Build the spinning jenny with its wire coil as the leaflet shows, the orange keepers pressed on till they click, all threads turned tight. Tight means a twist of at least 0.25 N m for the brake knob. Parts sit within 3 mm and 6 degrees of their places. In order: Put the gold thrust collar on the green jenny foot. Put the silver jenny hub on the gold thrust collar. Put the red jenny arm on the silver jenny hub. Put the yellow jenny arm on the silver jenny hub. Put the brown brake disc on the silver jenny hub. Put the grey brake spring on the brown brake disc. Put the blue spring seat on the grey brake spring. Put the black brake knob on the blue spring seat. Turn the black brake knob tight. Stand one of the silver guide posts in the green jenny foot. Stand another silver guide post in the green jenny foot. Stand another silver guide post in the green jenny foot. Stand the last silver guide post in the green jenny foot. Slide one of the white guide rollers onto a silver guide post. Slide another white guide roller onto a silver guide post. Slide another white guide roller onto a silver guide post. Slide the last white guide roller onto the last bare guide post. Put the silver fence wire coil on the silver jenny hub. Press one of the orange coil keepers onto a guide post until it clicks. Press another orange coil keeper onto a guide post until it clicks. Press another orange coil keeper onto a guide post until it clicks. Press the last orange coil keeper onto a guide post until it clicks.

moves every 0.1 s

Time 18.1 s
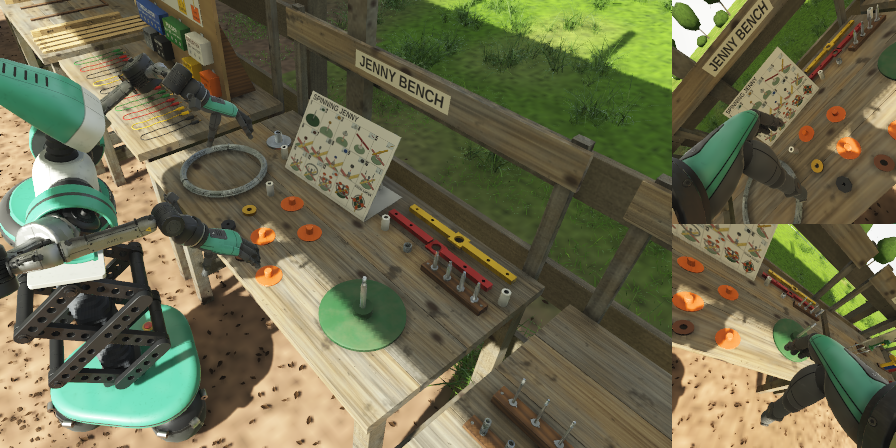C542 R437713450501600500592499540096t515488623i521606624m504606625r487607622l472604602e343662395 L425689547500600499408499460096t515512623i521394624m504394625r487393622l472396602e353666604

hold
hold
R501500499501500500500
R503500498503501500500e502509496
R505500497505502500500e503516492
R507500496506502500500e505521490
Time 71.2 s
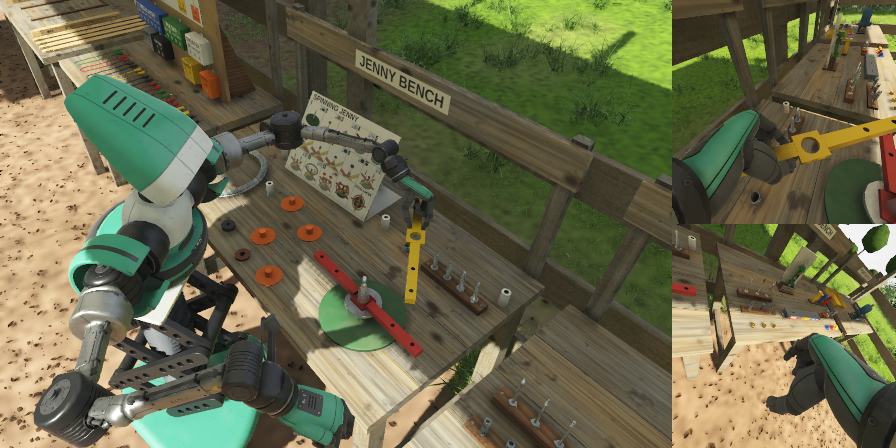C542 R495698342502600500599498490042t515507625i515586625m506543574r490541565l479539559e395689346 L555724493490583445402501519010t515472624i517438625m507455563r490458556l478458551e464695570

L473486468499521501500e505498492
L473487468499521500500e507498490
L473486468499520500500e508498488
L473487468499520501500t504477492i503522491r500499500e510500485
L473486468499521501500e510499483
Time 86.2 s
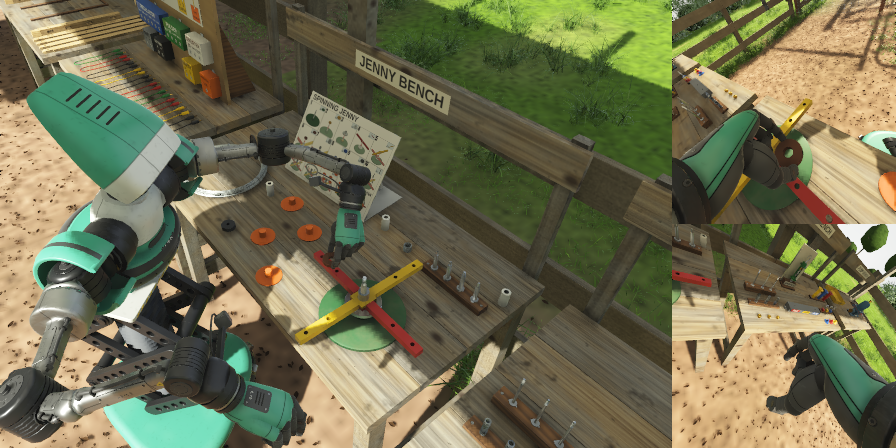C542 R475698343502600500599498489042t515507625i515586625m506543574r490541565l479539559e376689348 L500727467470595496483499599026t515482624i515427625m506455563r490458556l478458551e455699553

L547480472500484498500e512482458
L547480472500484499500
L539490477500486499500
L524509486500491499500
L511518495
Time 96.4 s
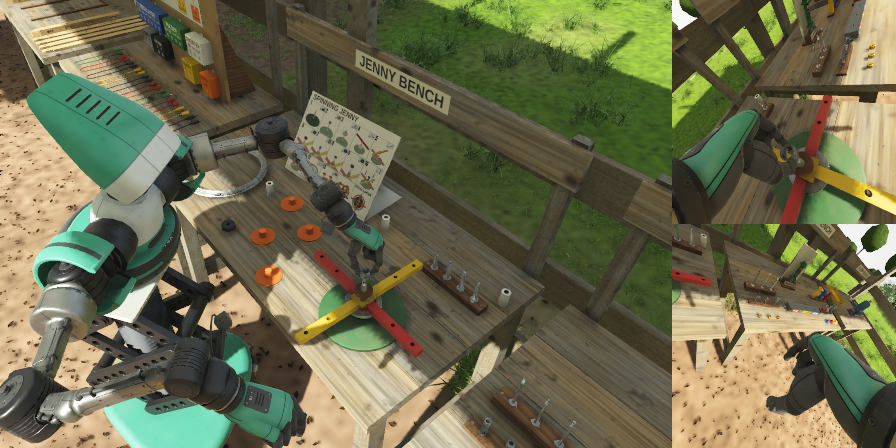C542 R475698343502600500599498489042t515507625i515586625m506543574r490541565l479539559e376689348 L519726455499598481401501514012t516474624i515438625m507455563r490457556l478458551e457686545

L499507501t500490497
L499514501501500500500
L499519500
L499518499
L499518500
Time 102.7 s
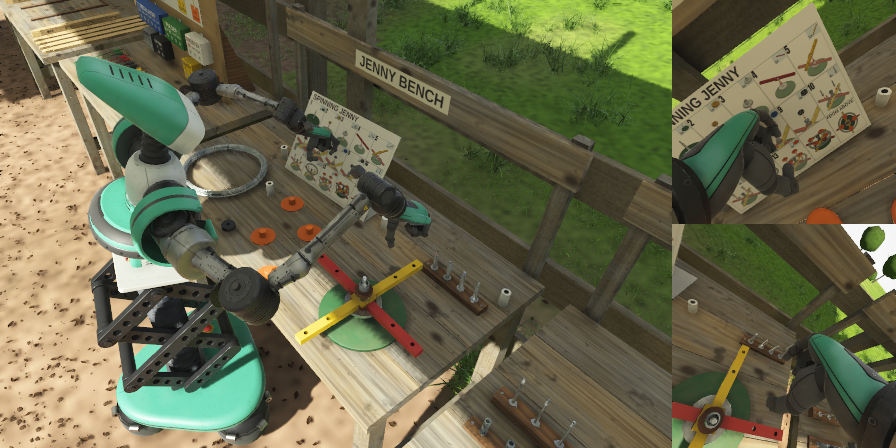C542 R542698458501600501587498549042t515507625i515586625m506543574r490541565l479539559e458689404 L490730584510599487418500443028t516483607i516423608m506456574r490460566l479461560e393686623

L471483518500498500500
L459493526500497501500
L452499530500496501500
L451500531500496501500
L452500533500496501500
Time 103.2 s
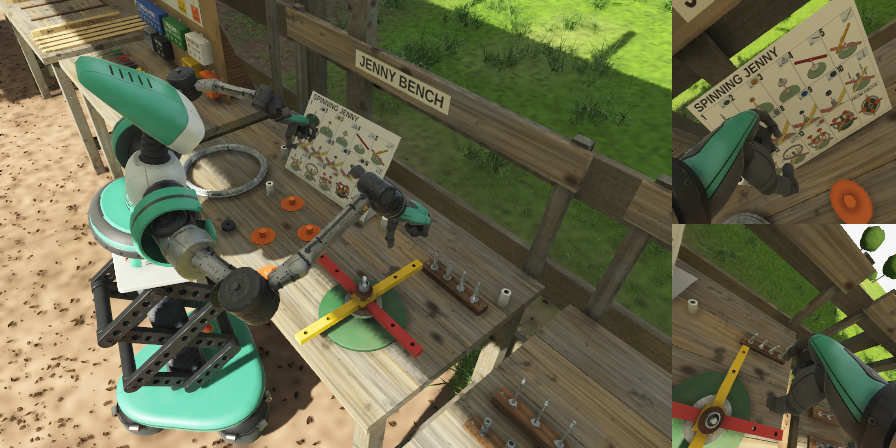C542 R541698458501600501587498549042t515507625i515586625m506543574r490541565l479539559e458689404 L471726596511599487421501439028t516483607i516423608m506456574r490460566l479461560e372688630

L455500536500497501500
L460500541500496501500
L467500546500496501500
L476500552500496501500
L486499555500496501500
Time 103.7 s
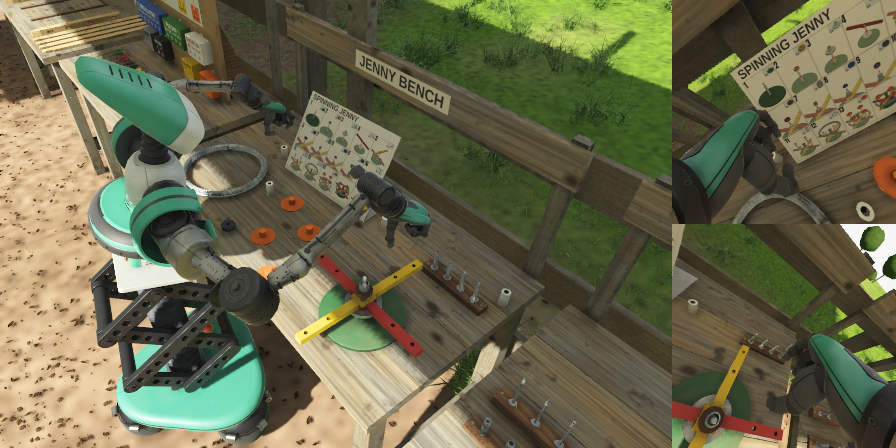C542 R541698458501600501587498549042t515507625i515586625m506543574r490541565l479539559e458689404 L453726615511599488425500434028t516483607i516423608m506456574r490460566l479461560e347692630

L496500556500495501500
L505500556500496501500
L511500556501496501500
L514499556501496500500e516496504
L515500555501496500500e520492504
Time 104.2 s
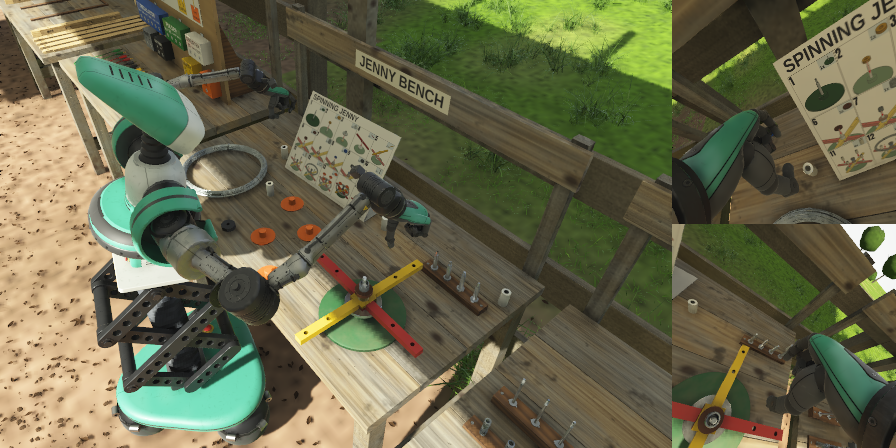C542 R541698458501600501587498549042t515507625i515586625m506543574r490541565l479539559e458689404 L455726646510599489430499428028t516483607i516423608m506456574r490460566l479461560e348693630

L516499555501496500500e524492503
L516499555501496500500e526496502
L516500555501496500500
L515504555501496500500
L515510553501496500500
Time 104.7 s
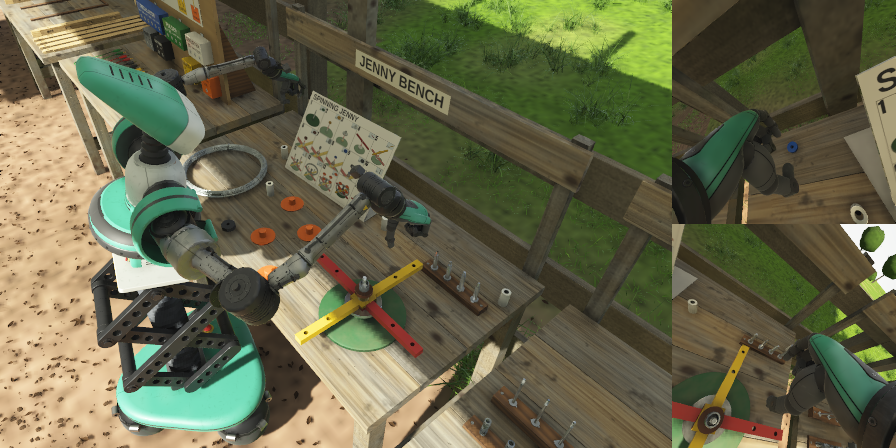C542 R541698458502600501587498549042t515507625i515586625m506543574r490541565l479539559e458689404 L463726674510599489435498424028t516483607i516423608m506456574r490460566l479461560e363690631

L514522547501497500500
L513534539502497500500
L509546527
L505552516
L502556507e509517498
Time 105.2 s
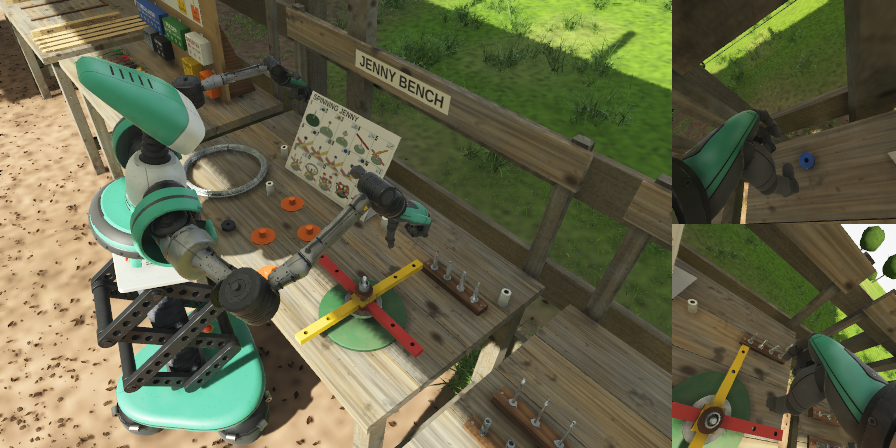C542 R542698458501600501587498549042t515507625i515586625m506543574r490541565l479539559e458689404 L467741691510599490438498422028t516483607i516423608m506456574r490460566l479461560e377696629

L501555502e507516498
L501546500
L501534499
L500518499
hold
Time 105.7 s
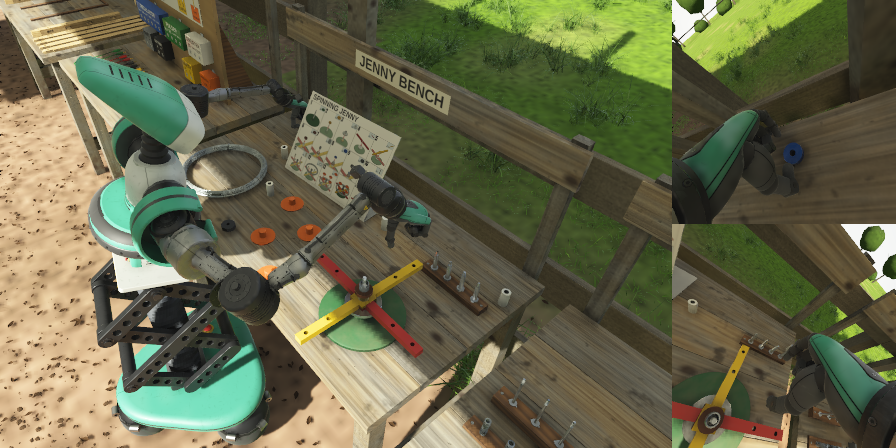C542 R542698458501600501587498549042t515507625i515586625m506543574r490541565l479539559e458689404 L468765692510599491438499422028t516483607i516423608m506456574r490460566l479461560e380702628

L500500500
L500499500
hold
hold
L501508499
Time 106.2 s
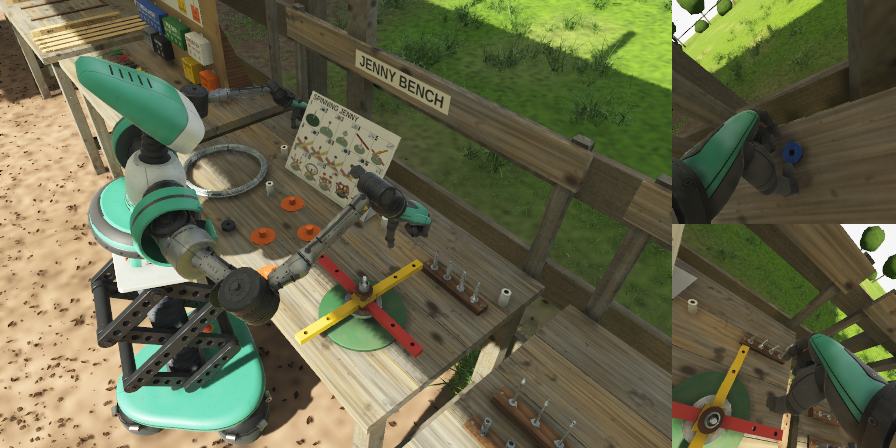C542 R541698458501600501587498549042t515507625i515586625m506543574r490541565l479539559e458689404 L468765692510599491438499421028t516483607i516423608m506456574r490460566l479461560e380702628

L501516498500499499500
L501518497
L500513499
L500507500
hold
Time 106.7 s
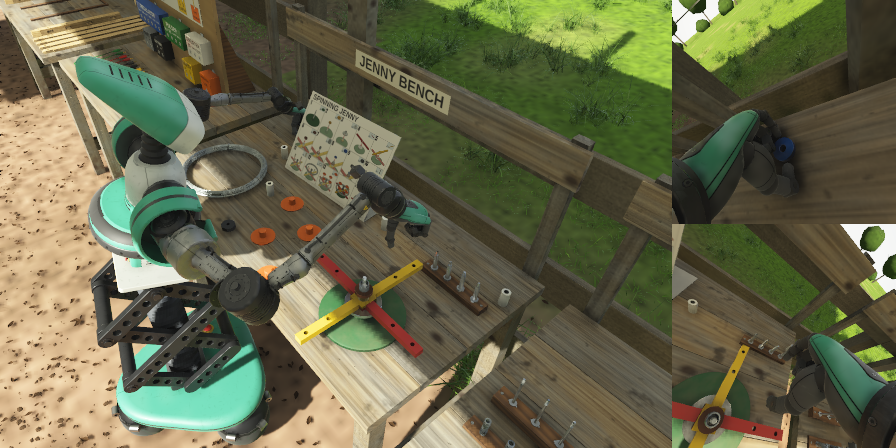C542 R541698458501600501587498549042t515507625i515586625m506543574r490541565l479539559e458689404 L468772692511599491439500421028t516483607i516423608m506456574r490460566l479461560e381705628

hold
hold
Lt501497500i500503500
L500499500t501491500i501508500
Lt501488500i501512500
L500500500t500498500i500501500
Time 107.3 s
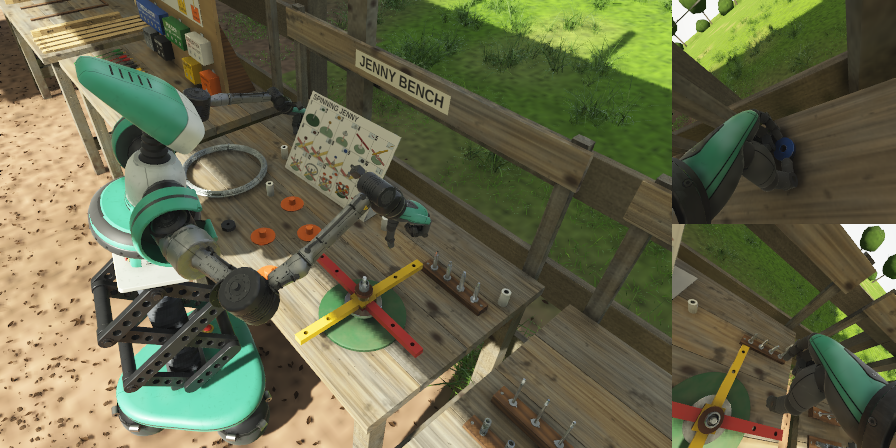C542 R541698458501600501587498549042t515507625i515586625m506543574r490541565l479539559e458689404 L468772692511599491439500421017t517476607i517430608m506456574r490460566l479461560e381705628

Lt500500499i500501499m500500498r500500499l500500499
Lt500497498i501503498m500500497r500500497l501500497
Li501505498m500500497
Lt501493498i501507498m500500497r500500497l501499497
L500497500m500500497r500500497l501500497
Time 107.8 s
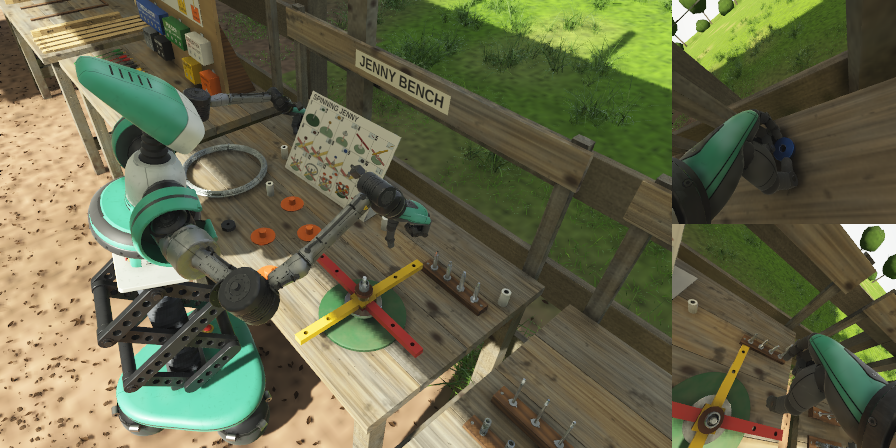C542 R541698458501600501587498549042t515507625i515586625m506543574r490541565l479539559e458689404 L468772692511599491439500421016t517475606i517431607m506456570r491460562l479461556e381705628

L500493500m500500497
L499483499i501507498m500500497r499500497l500500498
L498472496m500500497r499500497l500500498
L494461487499500500500t500494498m500500497
L490457476m500500497r500499498l500499498
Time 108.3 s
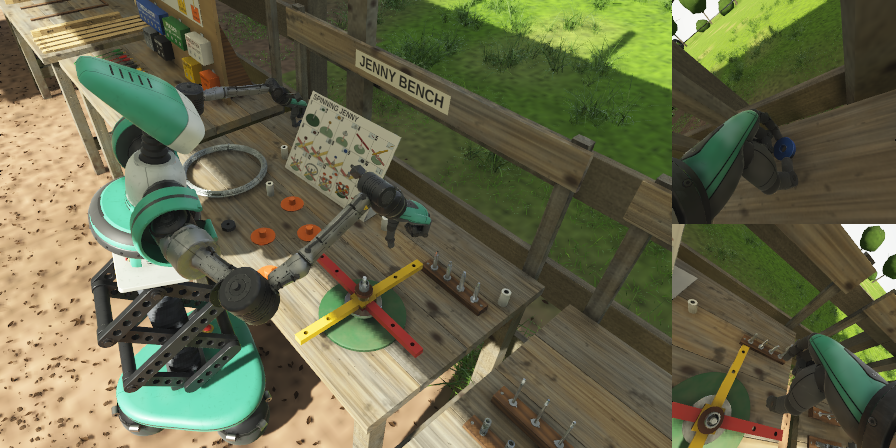C542 R542698458501600501587498549042t515507625i515586625m506543574r490541565l479539559e458689404 L467762690511599491439500421016t518475606i517431607m506456566r490460559l479461553e376701629

L484466463
L481479453e457487504
L478492447m500499499r500499499l500499499
L478498445
L477502445499499501500
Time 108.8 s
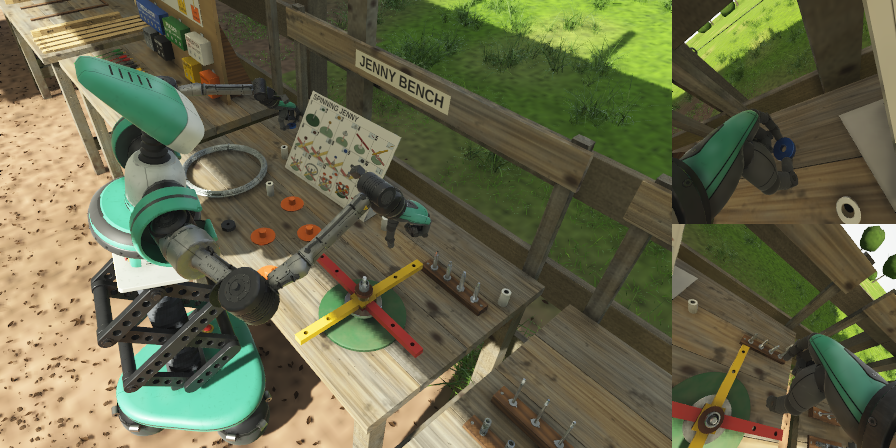C542 R541698458501600501587498549042t515507625i515586625m506543574r490541565l479539559e458689404 L457751664511599491439500421017t517475606i517431607m506455563r490459557l478459551e355696631

L478501445r500499499l500499500
L478501445
L478501444
L478502444
L479501445
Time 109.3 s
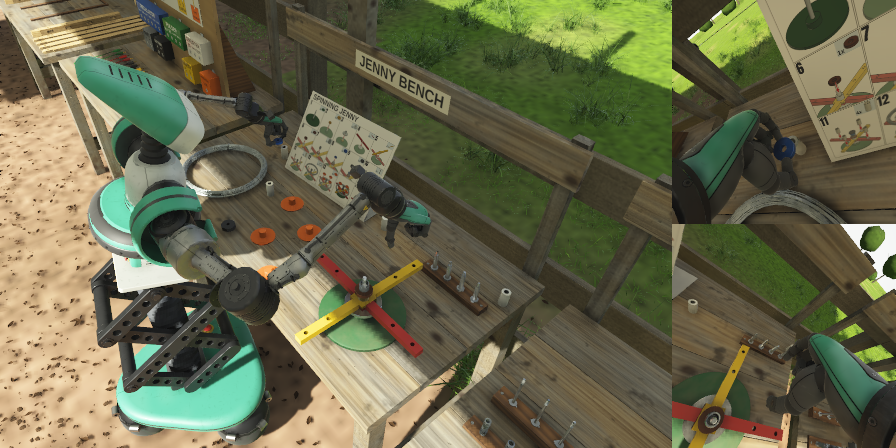C542 R541698458501600501587498549042t515507625i515586625m506543574r490541565l479539559e458689404 L446752637511599491440500420017t517475606i517431607m506455563r490458556l478458551e341696628

L482501444499500500500
L487501443
L496502442
L507501443499500501500
L519501446e548499511
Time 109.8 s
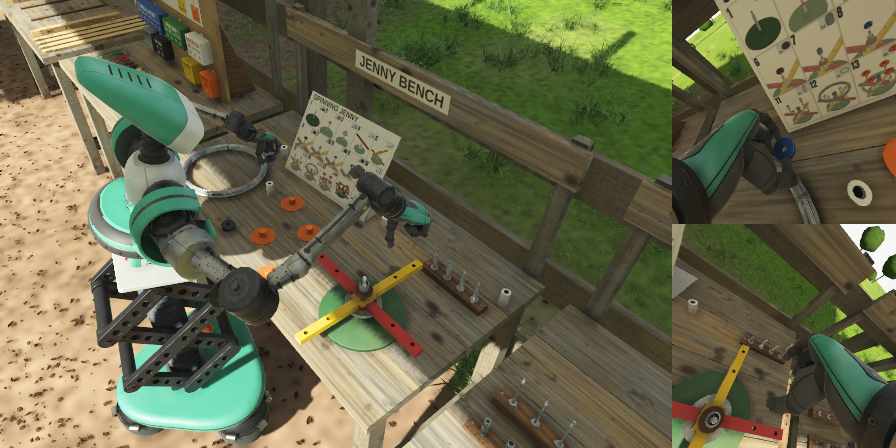C542 R541698458502600501587498549042t515507625i515586625m506543574r490541565l479539559e458689404 L444752609511599491440500420017t517475606i517431607m506455563r490458556l478458551e343697629

L530501450
L538500456
L542501460
L543501462500499500500
L541503464e563501486
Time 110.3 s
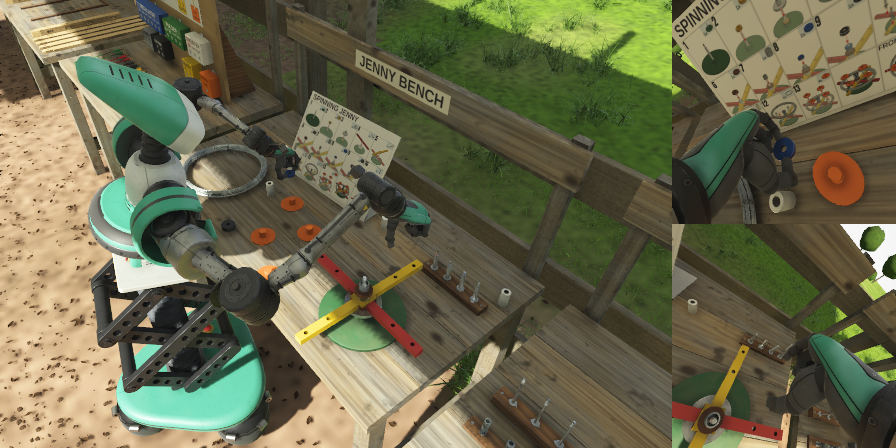C542 R541698458502600501587498549042t515507625i515586625m506543574r490541565l479539559e458689404 L463753588510599491441499419017t517475606i517431607m506455563r490458556l478458551e376697630

L531510473
L518516485
L506514495
L501505499
hold
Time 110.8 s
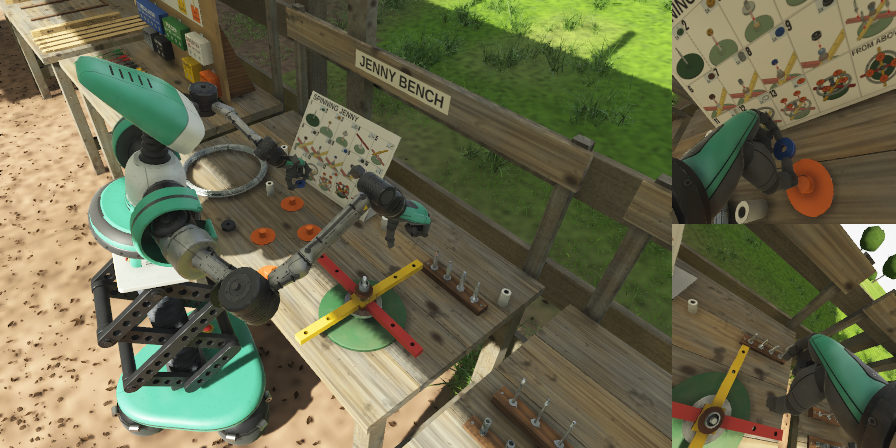C542 R541698458501600501587498549042t515507625i515586625m506543574r490541565l479539559e458689404 L470758582511599491441499419017t517475606i517431607m506455563r490458556l478458551e389699626

hold
hold
B500499500
B498495501
B496489503
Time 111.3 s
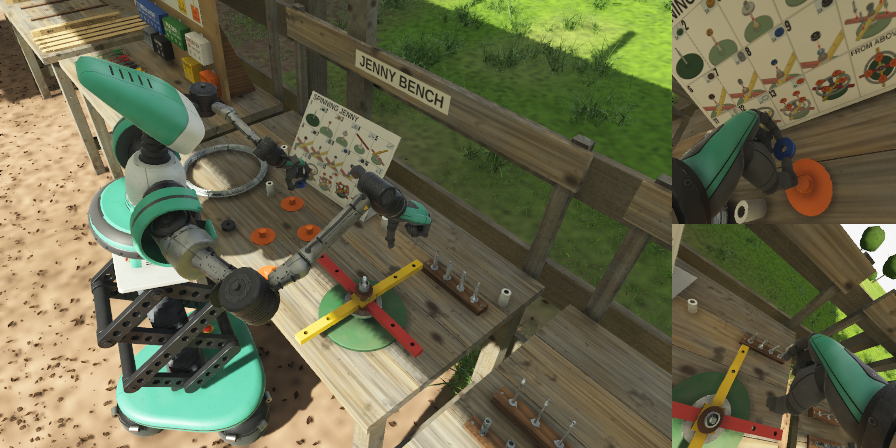C542 R542698458501600501587498549042t515507625i515586625m506543574r490541565l479539559e458689404 L470758581511599490441499419017t517475606i517431607m506455563r490458556l478458551e389699625

B494483505
B493478507
B491472508
B489467510
B487463511
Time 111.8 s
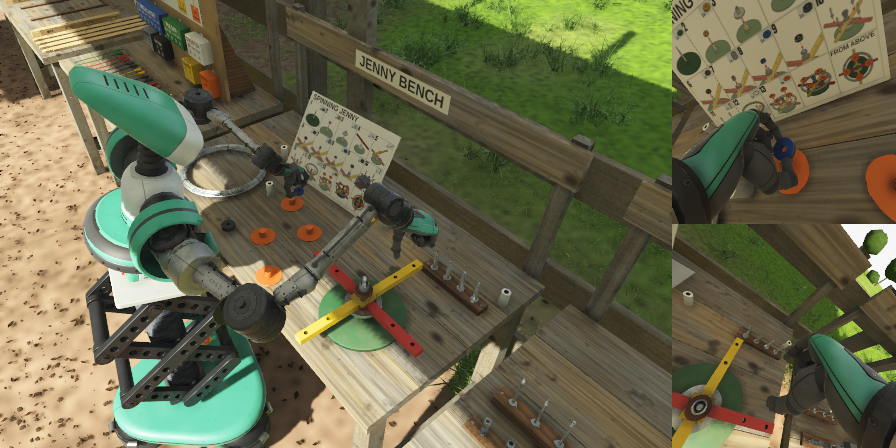C542 R544698449501600501586498552042t515507625i515586625m506543574r490541565l479539559e462689393 L469758570511599491443499418017t517475606i517431607m506455563r490458556l478458551e387699613

B486459512
B485454513
B484451514
B483448515
Lt499494498i501507497r499499500 B483446516
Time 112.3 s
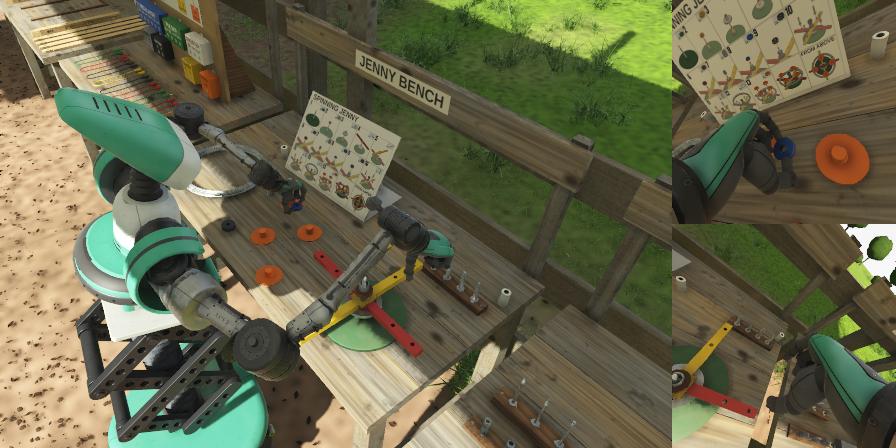C542 R550698432501600501583498556042t515507625i515586625m506543574r490541565l479539559e469689374 L469758549511599492447499415017t517475606i517431607m506455563r490458556l478458551e385699589

B482444517
B481444517
B481443516
B482443516
B482444516
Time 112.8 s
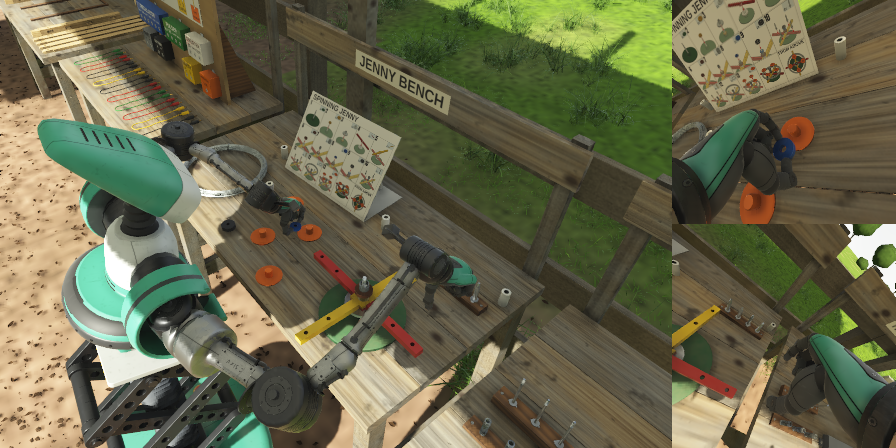C542 R557698412501600501580498560042t515507625i515586625m506543574r490541565l479539559e480689350 L470757525512599492452499412017t516475606i517431607m506455563r490457556l478458551e384699560

B482446516
B483448515
B484451515
B485454514
B486458513
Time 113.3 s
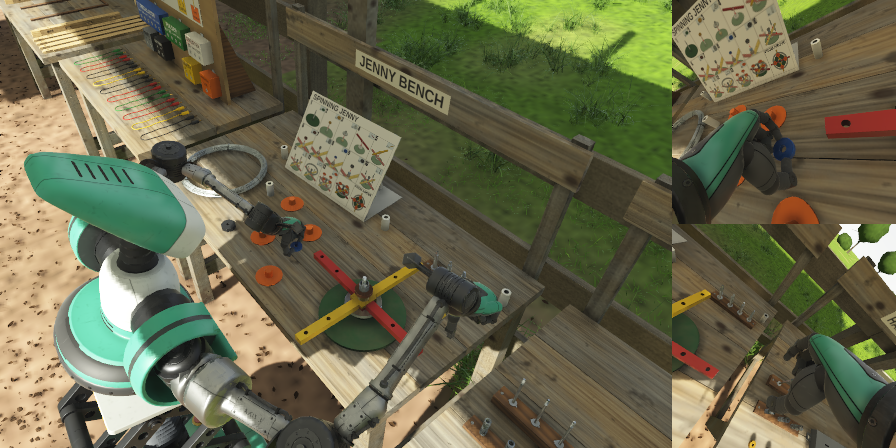C542 R565698396501600501576498565042t515507625i515586625m506543574r490541565l479539559e492689329 L471757504512599493457499410017t516475606i517431607m506455563r490457556l478458551e383699534

B487462511
B489466510
B490471508
B492477507
B494483505
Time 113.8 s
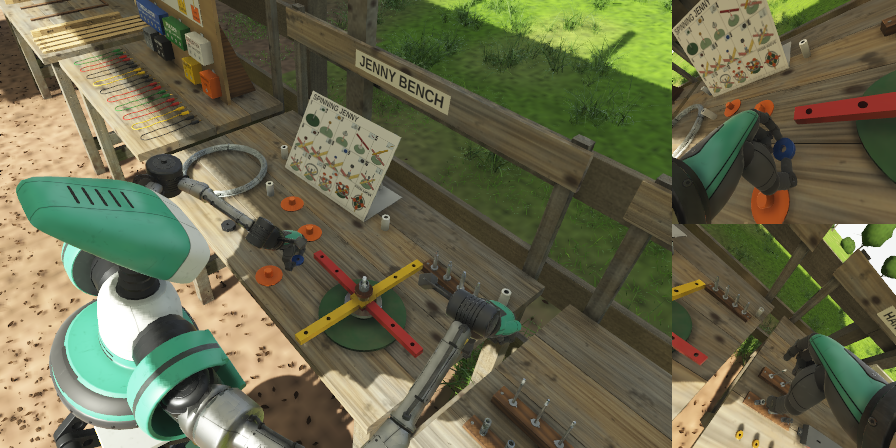C542 R570698386501600502574498567042t515507625i515586625m506543574r490541565l479539559e499689316 L473757491512599494460499408017t516475606i517431607m506455563r490457556l478458551e384699517

B496488503
hold
hold
hold
hold
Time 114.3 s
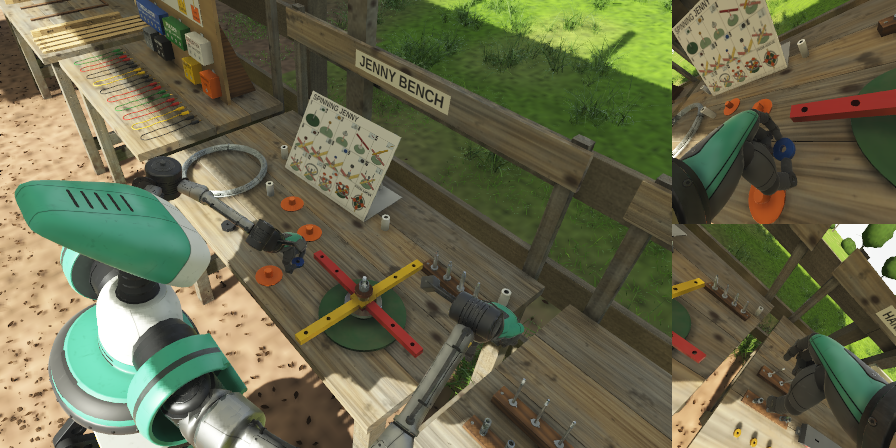C542 R570698385501600501574498567042t515507625i515586625m506543574r490541565l479539559e501689313 L473758489513599493460499408017t516475606i517431607m506455563r490457556l478458551e385699514

hold
hold
L504488496
L510476492
L522470483
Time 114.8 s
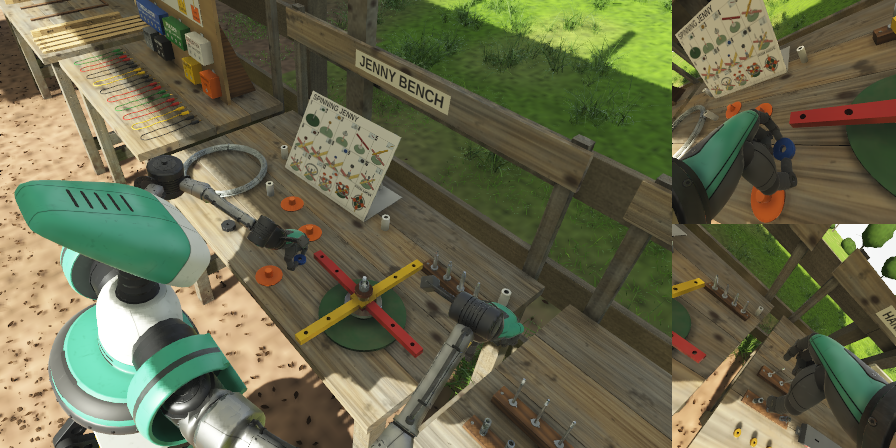C542 R570698385501600501574498567042t515507625i515586625m506543574r490541565l479539559e501689313 L476752487513599493460499408017t516475606i517431607m506455563r490457556l478458551e387697514

L533472474e541488489
L540473468e550487483
L541473467e549487479
L540473468e548489475
L540472468e544488473
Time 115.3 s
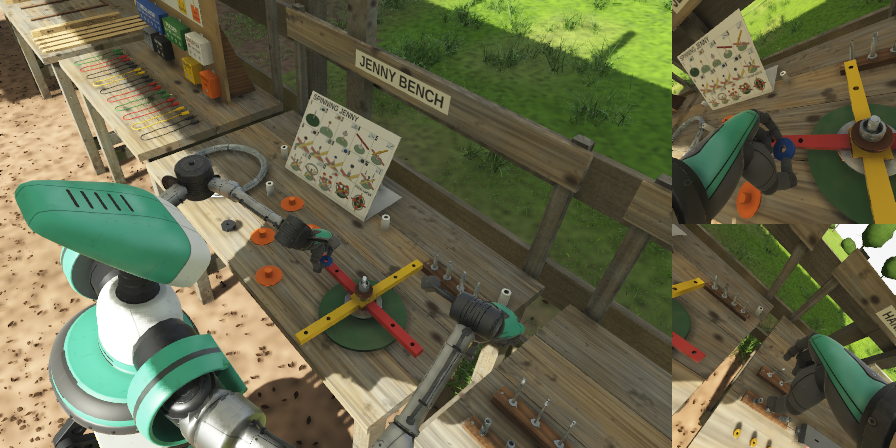C542 R570698385501600501574498567042t515507625i515586625m506543574r490541565l479539559e501689313 L496738472512599493460499408017t516475606i517431607m506455563r490457556l478458551e409691505

L539474468e543489469
L540473468501499499500e539487466
L540475468e537489463
L538479470t501494499e533490462
L526497479e521497474
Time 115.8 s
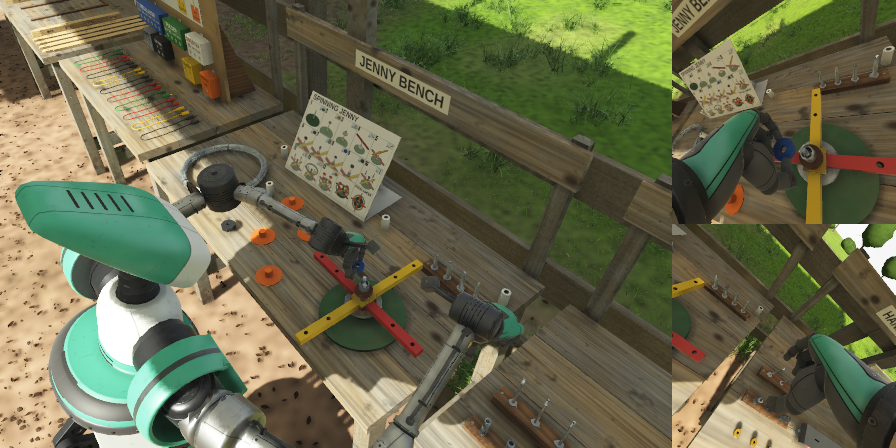C542 R570698385501600501574498567042t515507625i515586625m506543574r490541565l479539559e501689314 L515727456512599494461499408017t516475606i517431607m506455563r490457556l478458551e429686488

L514512489
L504516497
hold
hold
hold
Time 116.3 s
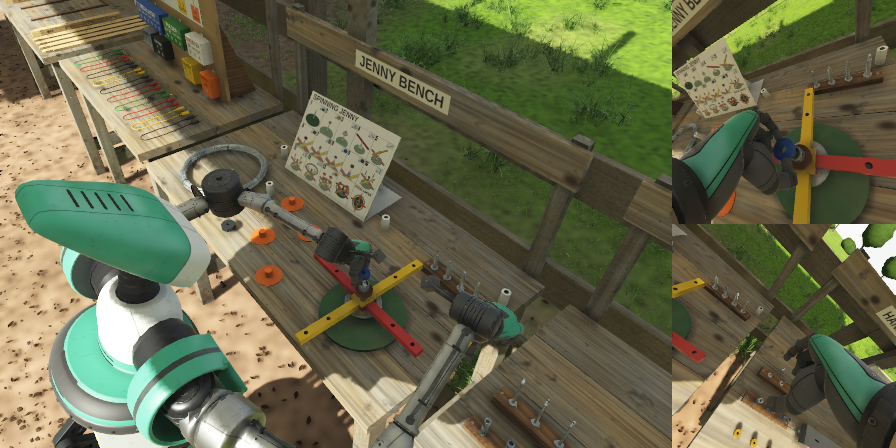C542 R570698385501600501574498567042t515507625i515586625m506543574r490541565l479539559e501689313 L517731454513599494461500408017t517475607i517431607m506455563r490457556l478458551e432687484

hold
L501502501499500500500
L503504502498500500500
hold
L501501501
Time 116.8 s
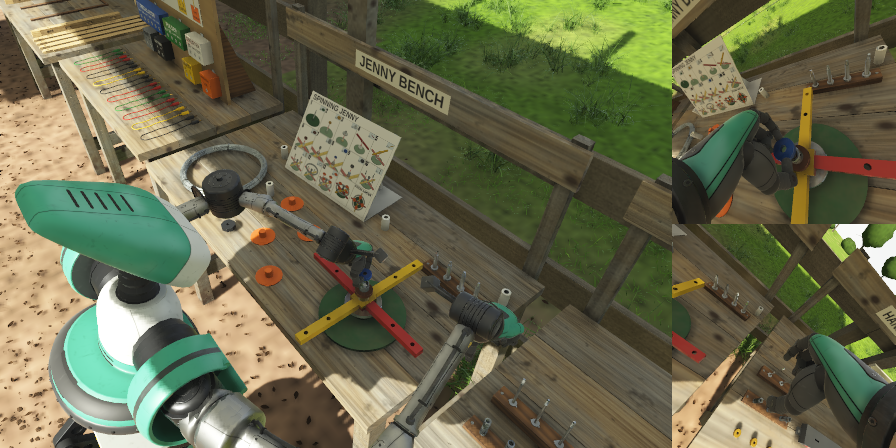C542 R570698385501600501574498567042t515507625i515586625m506543574r490541565l479539559e501689313 L518732455513599492461498408017t517475607i517431607m506455563r490457556l478458551e432688484

hold
hold
L499502500500500499500
L499505500
L500507500
L500507500
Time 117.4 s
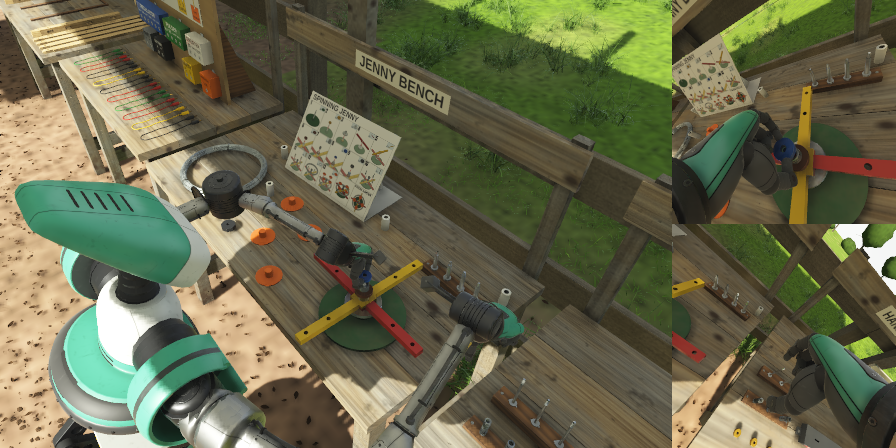C542 R570698385501600501574498567042t515507625i515586625m506543574r490541565l479539559e501689313 L518734455514599492461498408017t517475607i517431607m506455563r490457556l478458551e432689485

L500509499
L499512499
L500511500
L500508501
hold
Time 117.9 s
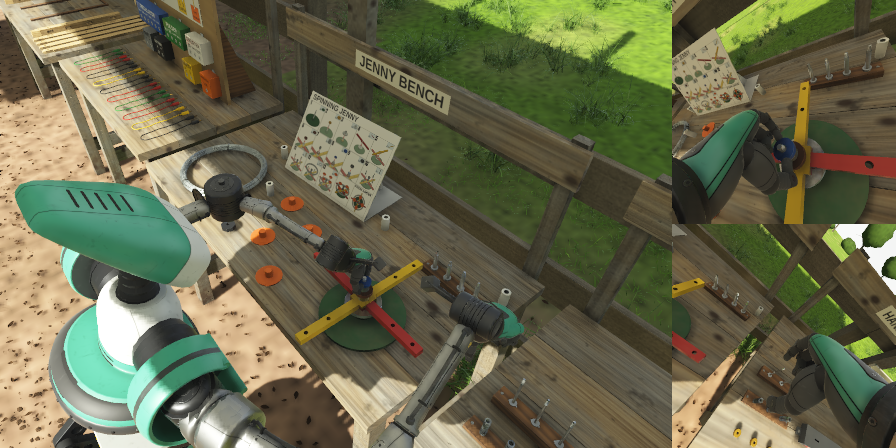C542 R570698385501600501574498567042t515507625i515586625m506543574r490541565l479539559e501689313 L518739455514599492461498408017t517475607i517431607m506455563r490457556l478458551e432691485

hold
hold
Lt501494499i501505500
Lt502500508i499497510m500500501
Lt500513516i497481518m500501505r500500502l501501501
Lt498526517i497471515m500500507r500500504l501502503
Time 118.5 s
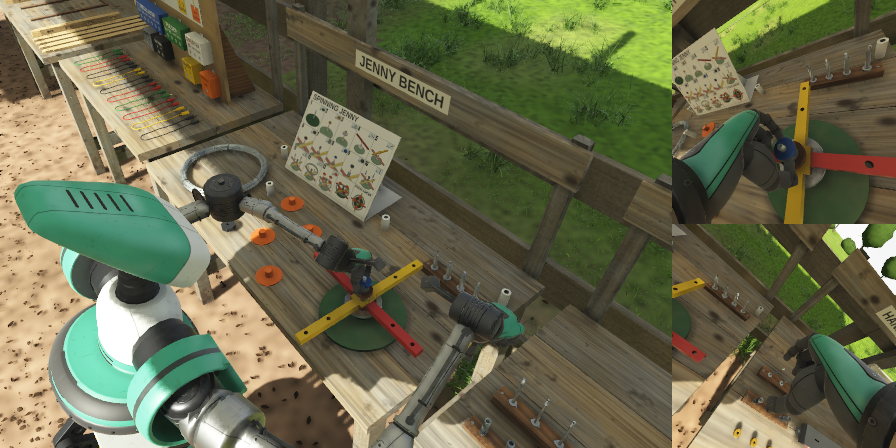C542 R570698385501600501574498567042t515507625i515586625m506543574r490541565l479539559e501689313 L518739455514599492461498408023t518478615i515425619m506456565r490457557l478458551e432692485

Lt499533508i500473505m500499507r500501505l501502506
Lt499523501i501486500m500500506r500502507l500501504
Lt499511498i501493498m500501504
Lt498505499i500496499r500502503l500500502
Li500497499r500500502
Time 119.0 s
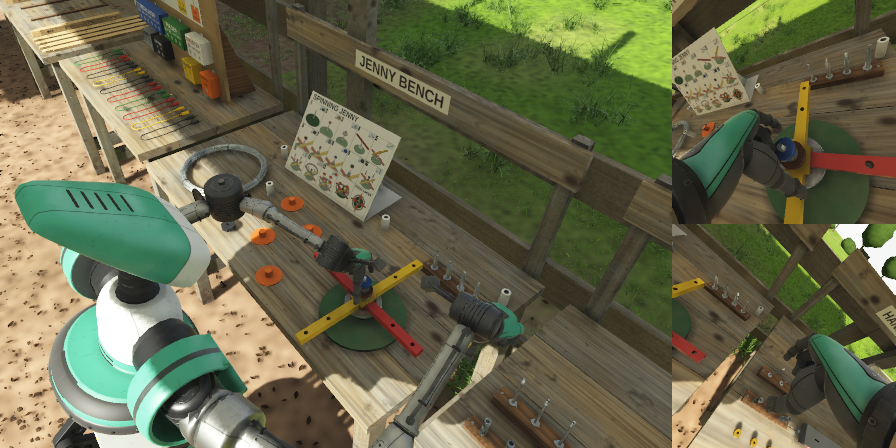C542 R570698385501600501574498567042t515507625i515586625m506543574r490541565l479539559e501689313 L518739455514599492461498408069t516510623i515396624m506456574r490460565l478460557e432692485

Lm500500501r500500501
Lt500501500l500500501
hold
Ll501500501
hold
hold
Ll500501501
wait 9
L499498500t500499500i500504501
L499495500t500495501i500509502
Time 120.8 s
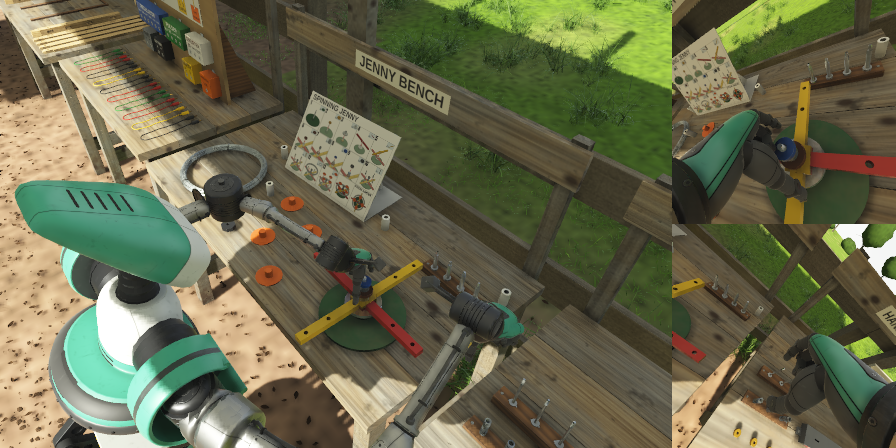C542 R570698385501600501574498567042t515507625i515586625m506543574r490541565l479539559e501689313 L518739455514599492461498408070t515511623i515397624m506456575r490460566l478461560e432692485

L495486504500499500500
L488480510500497500500t500495501i500504501
L474487521500494501500t500492502i500506501m500500499r500500499l501499499e482492521
L461499531500492502500t500496500i500501500m500500499r501500500l501500500e474497529
L455508537500491502500t500496501i500503501e468502533
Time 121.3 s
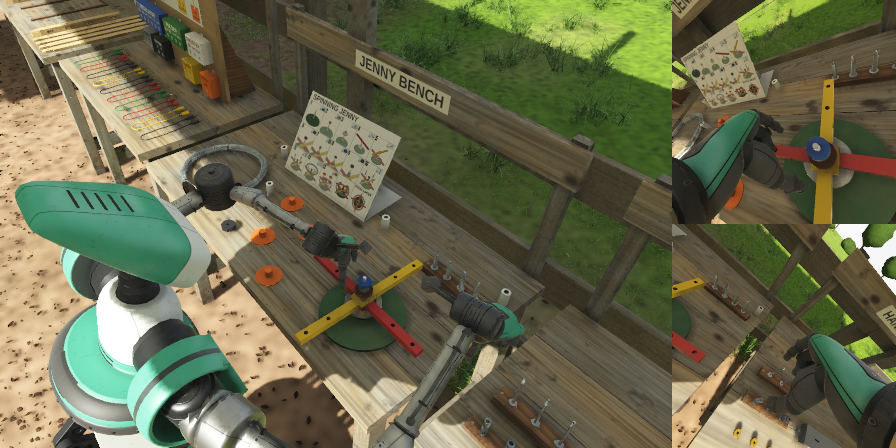C542 R570698385501600501574498567042t515507625i515586625m506543574r490541565l479539559e501689313 L507734464513599494469498405056t515502625i515405626m506456574r490460566l479461559e425689493

L454509538500490502500t500493501i500506501m500500498r500500498l500500498e466506531
L454510538500490503500t500501500i500498500m500500501r499500500l500499500e463504529
L454509538500490503500t500503499i500496499m500500501l500500501
L454509537500490503500l500500501
L454509537500489503500
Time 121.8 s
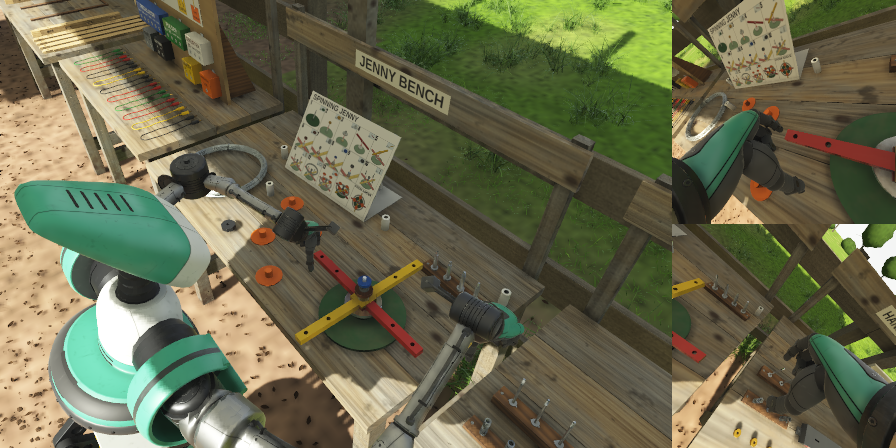C542 R570698385501600501574498567042t515507625i515586625m506543574r490541565l479539559e501689313 L484739483511599496486497401058t515503625i515404626m506456574r490460566l479461560e406691507

L454509538500490503500
L454509538500490503500e454502516
L454509538500490503500e455501512
L455508537501490503500e453501510
L455509537501490503500e453504507
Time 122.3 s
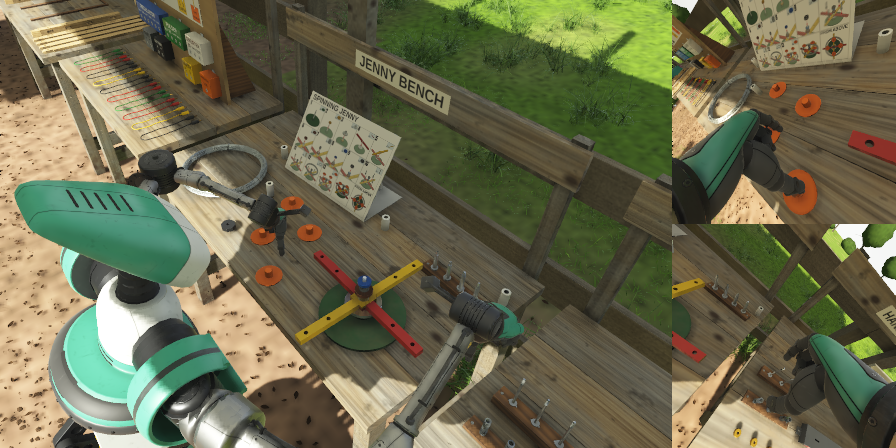C542 R570698385501600501574498567042t515507625i515586625m506543574r490541565l479539559e501689313 L460743502507600498504498400058t515504624i515403626m506456574r490460566l479461560e383693514

L455508537500490502500e453503503
L454509538500490502500e454504499
L454508538501490502500e455503496
L454509537501490503500
L455509537500490503500
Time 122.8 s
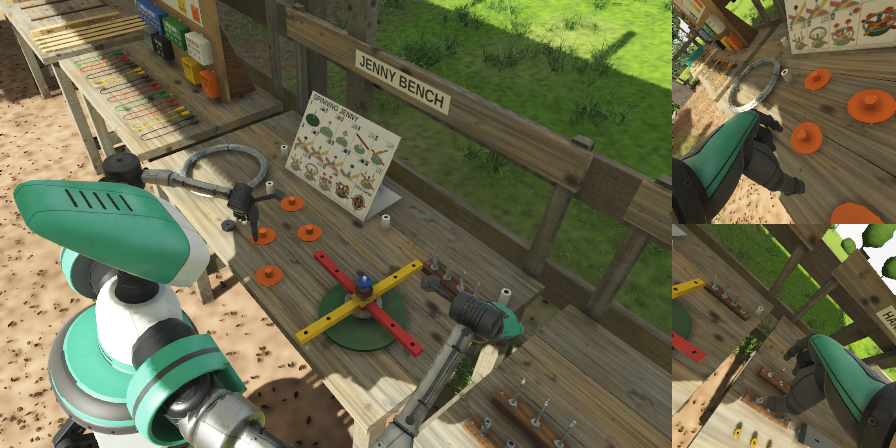C542 R570698385501600501574498567042t515507625i515586625m506543574r490541565l479539559e501689313 L440747520504600499519498402059t515504624i515403626m506456574r490460566l479461560e359695514

L455509537500490502500
L455509538500489502500
L455511537501490502500
L458513534501491502500
L471519523501494502500
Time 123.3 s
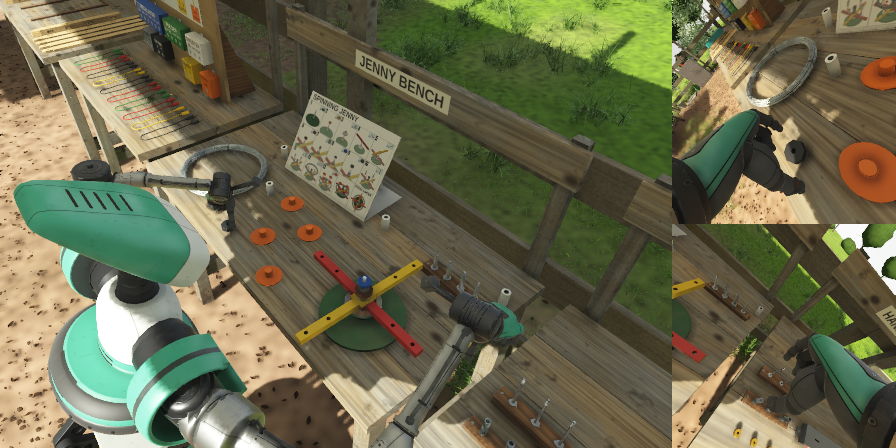C542 R570698385501600501574498567042t515507625i515586625m506543574r490541565l479539559e501689313 L415754540501600500537500407059t515504624i515403626m506456574r490460566l479461560e341696508

L486523511500497501500
L497518503
hold
hold
hold
hold
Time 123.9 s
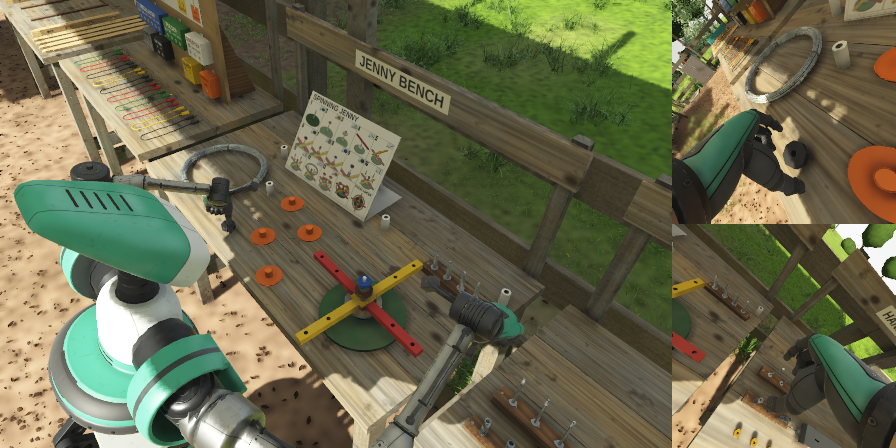C542 R570698385501600501574498567042t515507625i515586625m506543574r490541565l479539559e501689313 L414760541500600500538500408059t515504624i515403626m506456574r490460566l479461560e339697507

hold
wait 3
L501507500t500494500i500505500
L502514500500501500500t500489500i500510500
L502515500t500488500i500511500
L501510500t500489500i500510500
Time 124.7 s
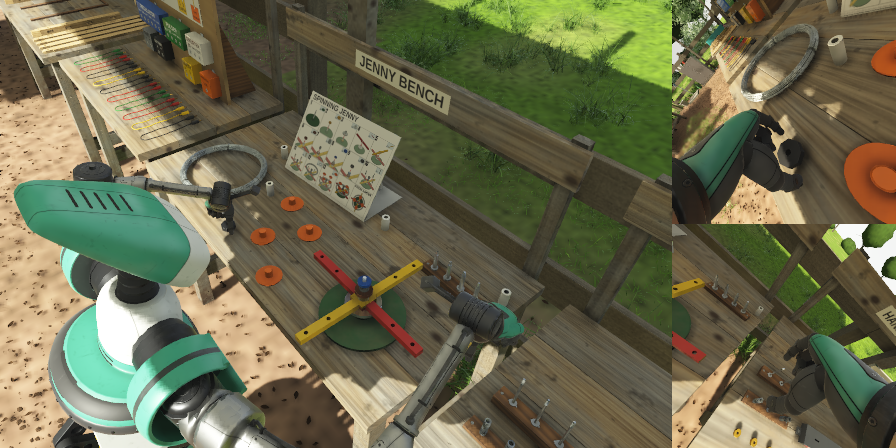C542 R570698385501600501574498567042t515507625i515586625m506543574r490541565l479539559e501689313 L414764541500600500538500407044t515494625i515413626m506456574r490460566l479461560e340698508

L500505500t500489500i500511500
Lt500490500i500511500
Lt500491500i500512500
Lt500491500i500506500
Lt500500499i500504499
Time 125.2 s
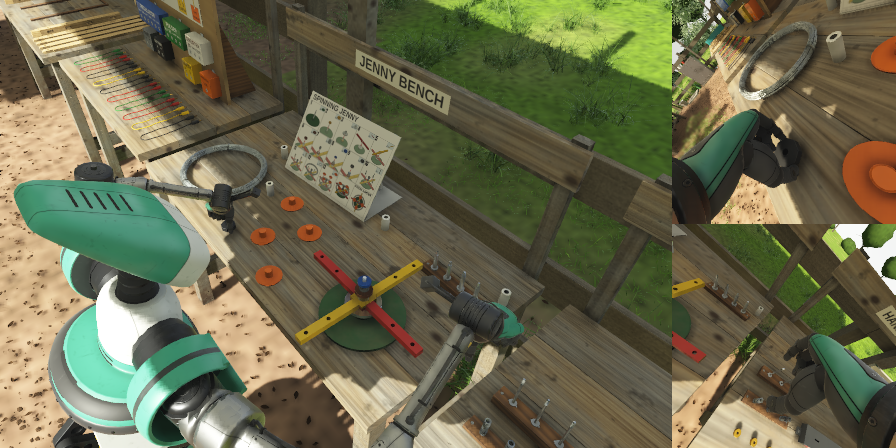C542 R570698385501600501574498567042t515507625i515586625m506543574r490541565l479539559e501689313 L414765541500600500538500407026t515482625i515426626m506456574r490460566l479461560e341698508

Lt501492498i502512497m500500498r500500498l500500498
Lt501484496i502520495m500500497r500500497l501500497
Lt502479496i503520495m500500497
L500498500t502477496i503521495m500500497r500500497l501499497
L500495499t502478495m500500497r500500497
